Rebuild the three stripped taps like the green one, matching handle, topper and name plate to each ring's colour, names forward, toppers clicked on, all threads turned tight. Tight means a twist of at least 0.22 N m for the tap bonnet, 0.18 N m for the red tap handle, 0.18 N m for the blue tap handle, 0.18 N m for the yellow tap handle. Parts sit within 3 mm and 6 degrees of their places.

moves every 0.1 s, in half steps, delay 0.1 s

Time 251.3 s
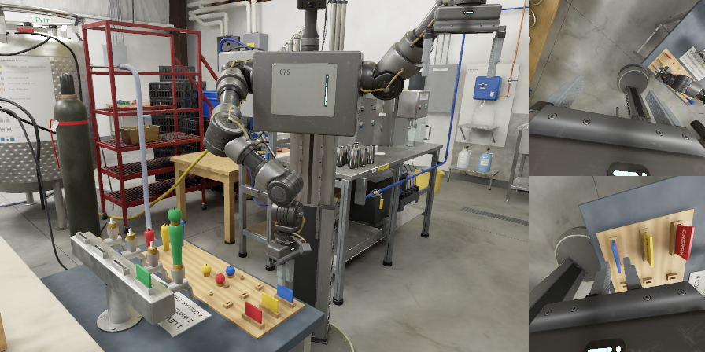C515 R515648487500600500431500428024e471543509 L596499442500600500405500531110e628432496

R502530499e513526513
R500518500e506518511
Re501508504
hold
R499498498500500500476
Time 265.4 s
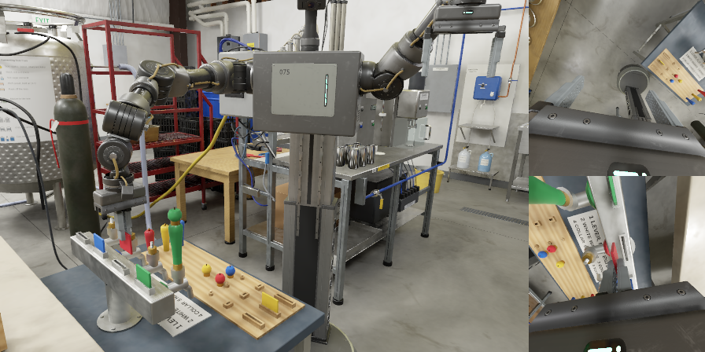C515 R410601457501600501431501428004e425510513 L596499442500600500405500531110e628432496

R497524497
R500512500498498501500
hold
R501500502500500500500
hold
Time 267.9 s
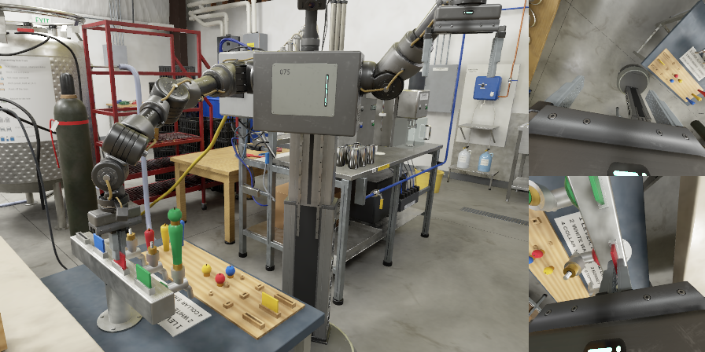C515 R409610456500600500431500428004e430517511 L596499442500600500405500531110e628432496

hold
hold
R500500500500500500510
hold
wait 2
R501498502
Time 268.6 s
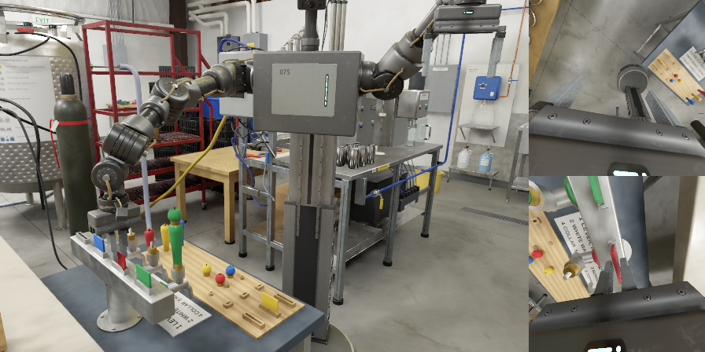C515 R409610456500600500431500428014e430517511 L596499442500600500405500531110e628432496

R501478502
R501454502500500500510
R515444516
R539446535
R570458554
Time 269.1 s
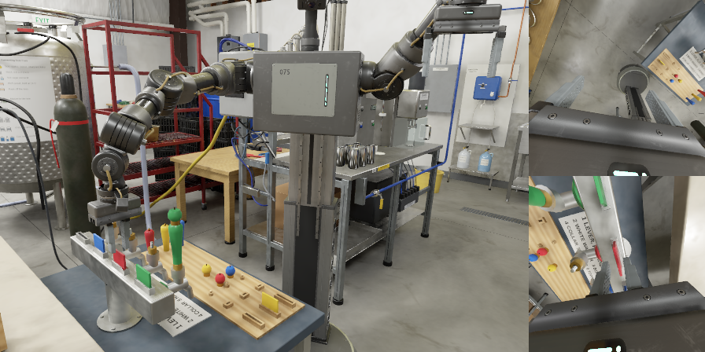C515 R412602458500600500431500428024e420507516 L596499442500600500405500531110e628432496

R596472566
R614490567
R623506559
R629524547
R630536539
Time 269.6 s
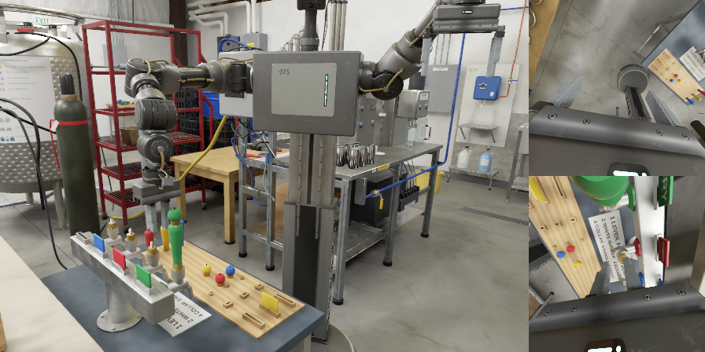C515 R434598472499600499431499428024e411503522 L596499443500600500405500531110e628432496

R626548528
R622556519
R620564511
R618570502
R614576497
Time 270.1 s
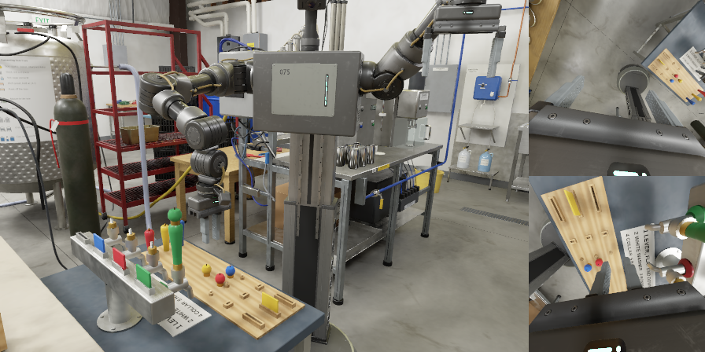C515 R466610479500600500431500428024e425514514 L596499442500600500405500531110e628432496

R612580491
R608582487
R605584484
R588580485
R565574488
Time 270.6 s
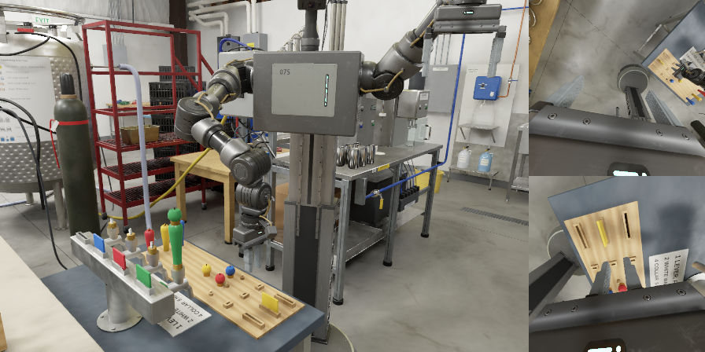C515 R497633477500600501431500428024e458534507 L596499442500600500405500531110e628432496

R538560492
R513542497
R499522498
hold
hold
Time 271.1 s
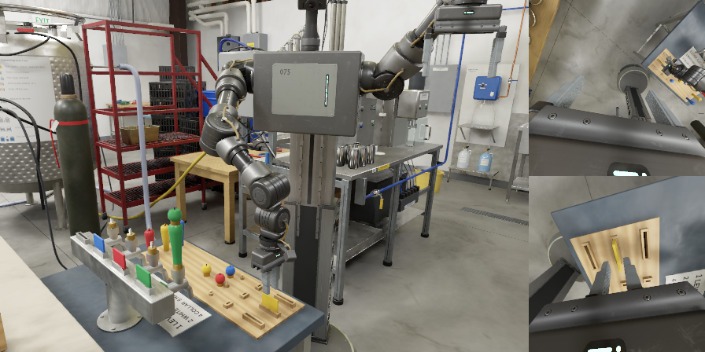C515 R504645475500600500431500428024e467540508 L596499442500600500405500531110e628432496

hold
hold
R500520500
R500540500
R501544502
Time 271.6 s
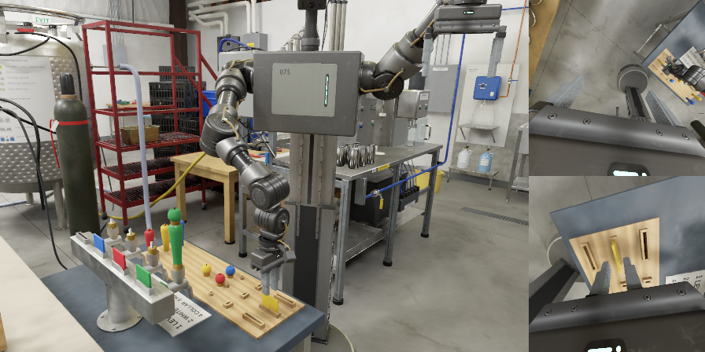C515 R504646475500600500431500428024e467541508 L596499442500600500405500531110e628432496

R500532500
R499518498
hold
hold
R500498500500500500476
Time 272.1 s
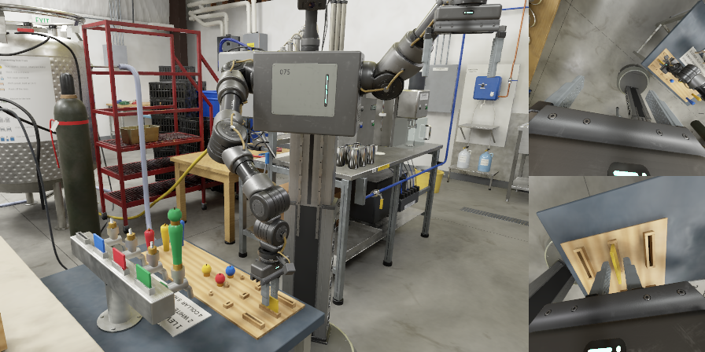C515 R504653475500600500431500428024e472546511 L596499442500600500405500531110e628432496

hold
hold
R501500502
hold
hold
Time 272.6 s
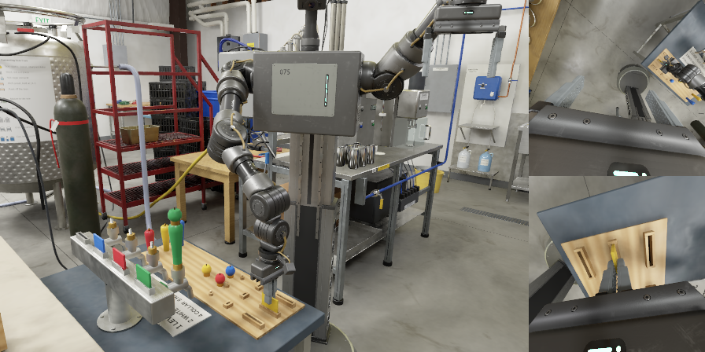C515 R504653475500600500431500428004e472546511 L596499442500600500405500531110e628432496

hold
hold
R498476501
R494450502
R472424507
R446412513e405434485
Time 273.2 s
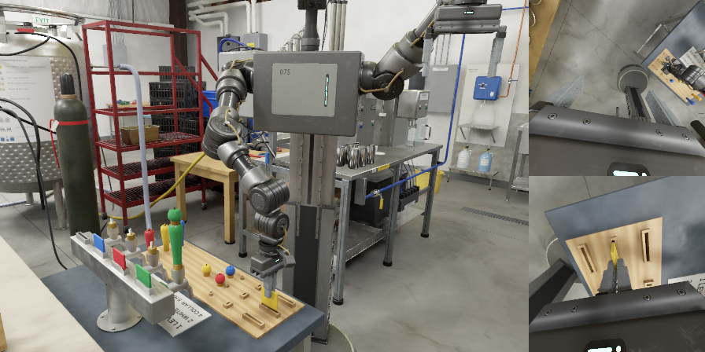C515 R503647475500600500431500428004e468543509 L596499442500600500405500531110e628432496

R420406519
R404412524
R393416528
R393420528
R392424526
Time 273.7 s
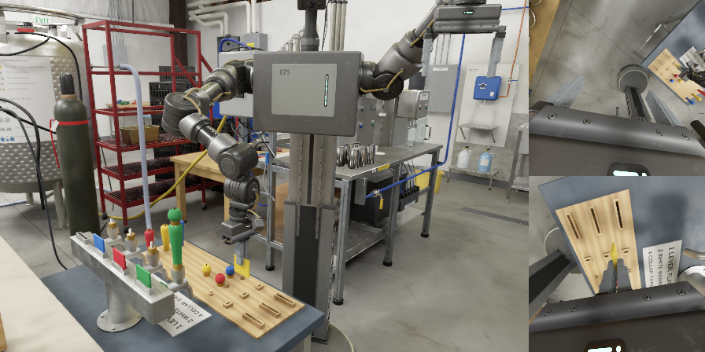C515 R479622481500600500431500428004e434523510 L596499442500600500405500531110e628432496

R389428526
R387430526
R385436527
R384442525
R381446525
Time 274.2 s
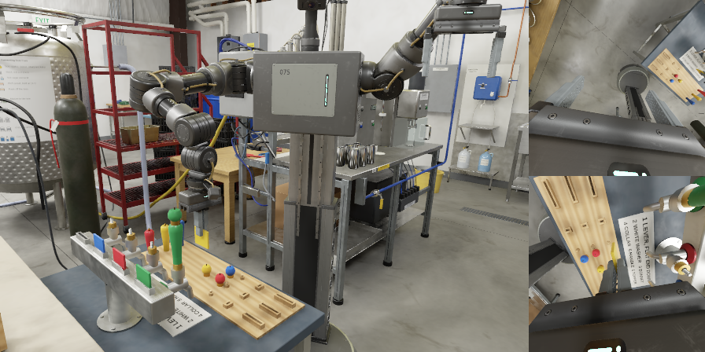C515 R450605488500600500431500428004e409509524 L596499442500600500405500531110e628432496

R377450523e429454571
R376456522e438456569
R373464521
R372472520
R369482519
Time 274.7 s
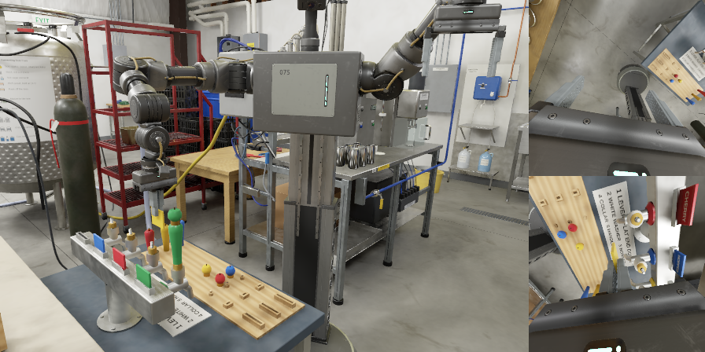C515 R420595492500600500431500428004e396500539 L596499442500600500405500531110e628432496

R369490517
R369500517
R368508515
R371518513
R375528509
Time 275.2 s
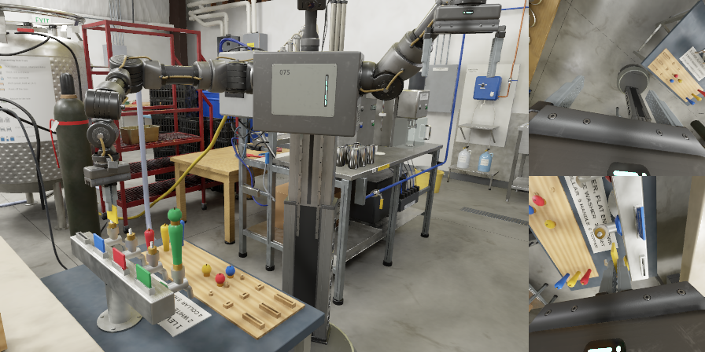C515 R383595497501600501431501428004e388500551 L596499442500600500405500531110e628432496

R395540508
R420546506
R457542501
R483532498
R500516497
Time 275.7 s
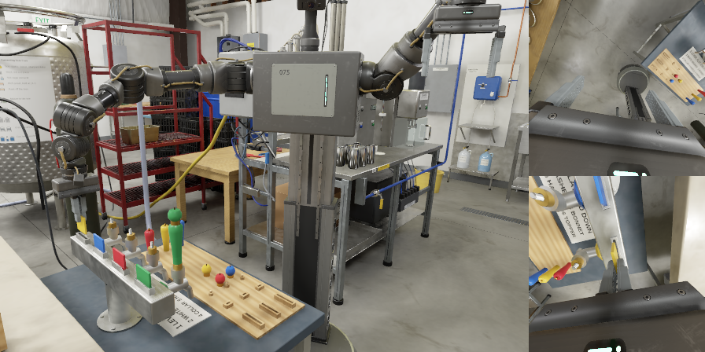C515 R366604498500600500431500428004e391506548 L596499442500600500405500531110e628432496

R503506500
hold
hold
hold
hold
R500502500
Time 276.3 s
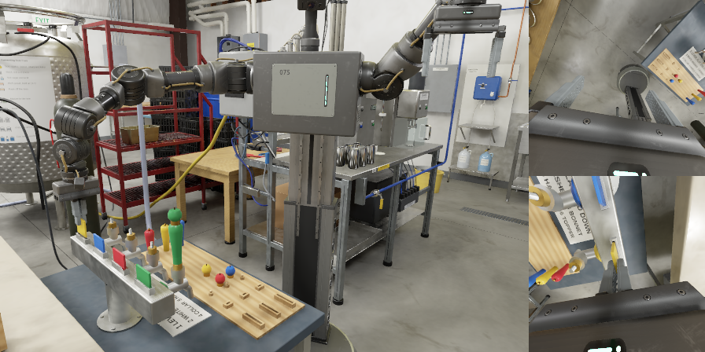C515 R366605498500600500431500428004e391508547 L596499442500600500405500531110e628432496

R500506500
R500510500
R500510500
R500512500
R500512500
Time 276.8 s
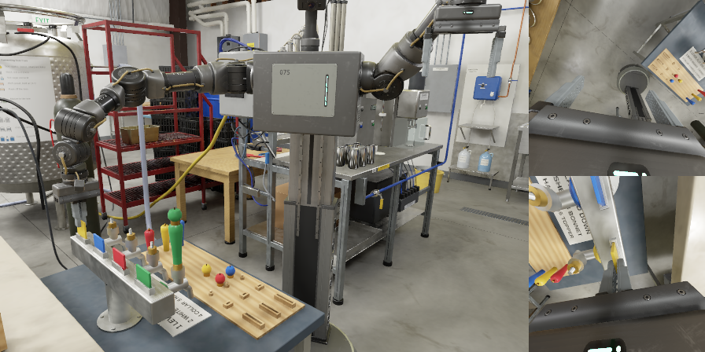C515 R366607498500600500431500428004e392509546 L596499442500600500405500531110e628432496

R502510499
R502510499
R500510500
R500508500
hold
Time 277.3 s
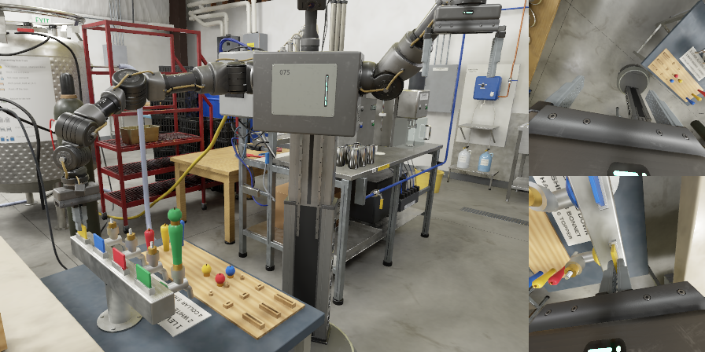C515 R366610497500600500431500428004e392511545 L596499442500600500405500531110e628432496

hold
hold
R500504500500500500510
hold
hold
hold
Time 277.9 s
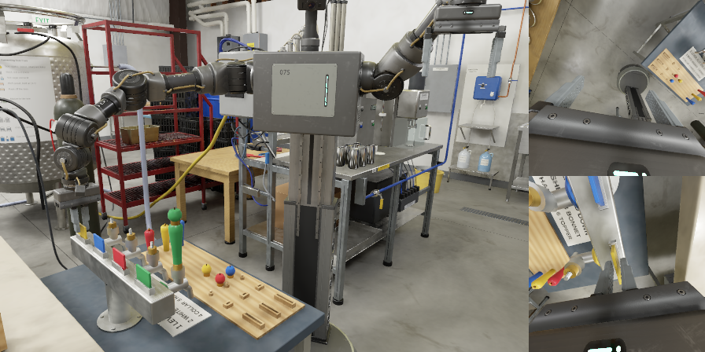C515 R366611497500600500431500428014e392512545 L596499442500600500405500531110e628432496

R500486503
R500464503
R506452511500504500534
R520452525500508500500
R536468553500512500500e463462572
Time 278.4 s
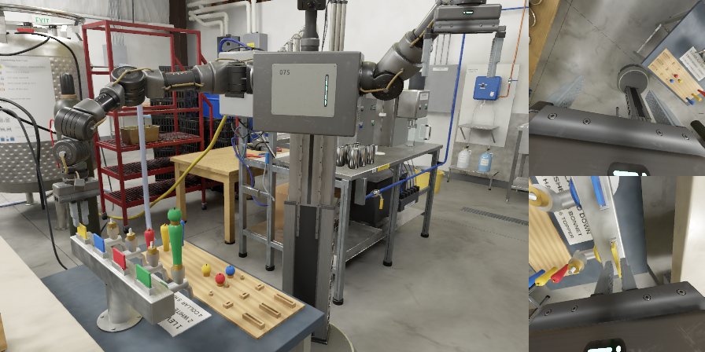C515 R367604499500600500430500429017e389506551 L596499442500600500405500531110e628432496

R552484579500512500500e460474597
R564498597499514498500e459490608
R569506606500516497500e468500606
R569512606502516499500
R570518605502516499500
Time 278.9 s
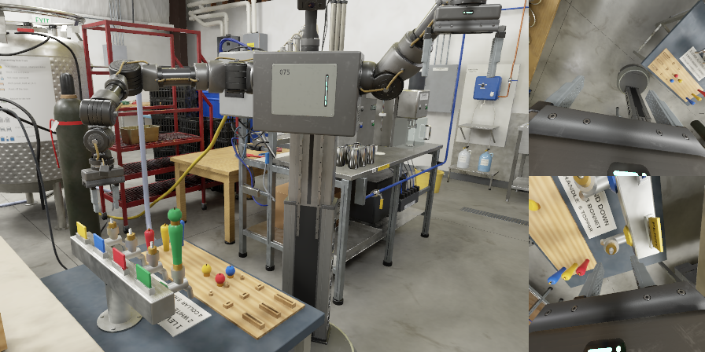C515 R379601518499600500422499437048e381502572 L596499443500600500405500531110e628432496

R570522605500516500500
R568526602499516498500
R568530605500516497500
R565536605502516499500
R562542602502516499500
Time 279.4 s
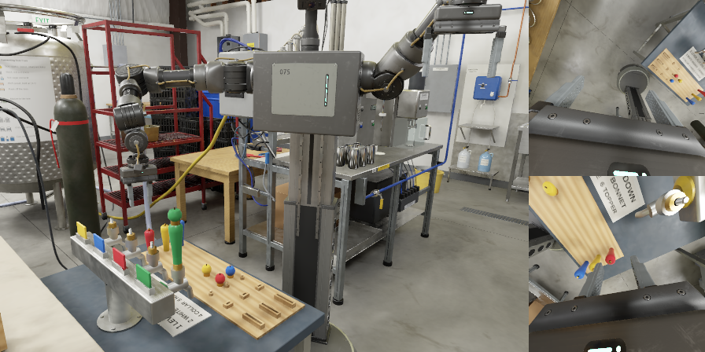C515 R397607545499600500414499449048e378506594 L596499442500600500405500531110e628432496

R563546599502516499500
R561550597500516500500
R558554597499516498500
R550556583499514498500
R536558566500512500500
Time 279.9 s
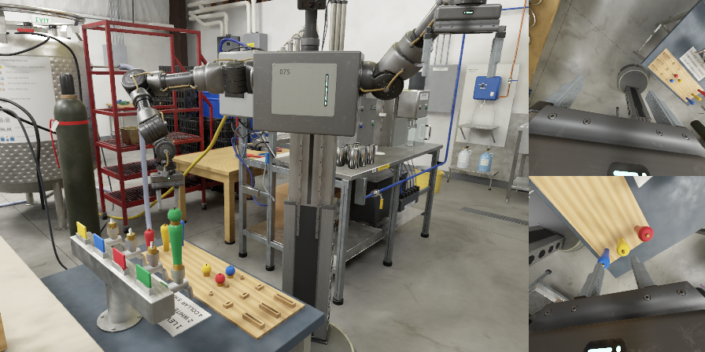C515 R414621573500600500407500463048e380511608 L596499442500600500405500531110e628432496

R522550539500508500500
R511538517500506500500
R504524502
R502510499
hold
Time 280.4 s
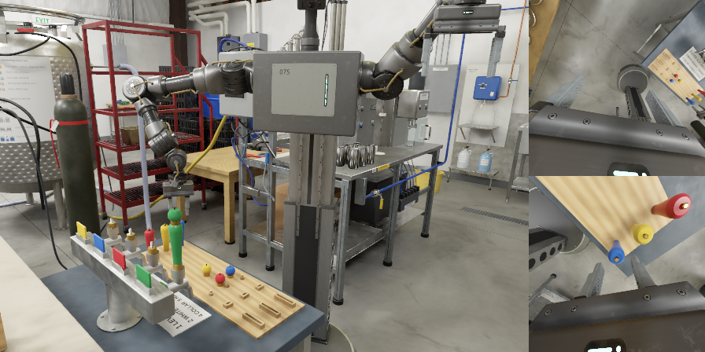C515 R418631580499600500405499469048e380516606 L596499442500600500405500531110e628432496

hold
hold
hold
hold
hold
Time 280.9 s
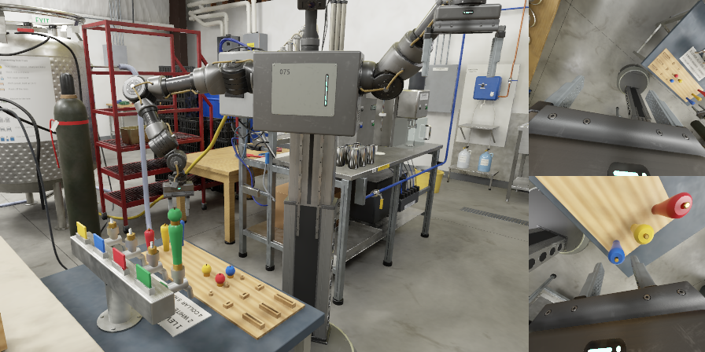C515 R418631581499600500405499469048e380516606 L596499442500600500405500531110e628432496

R500518500
R500536500
R500548500
R500546500
R500538500e504526492
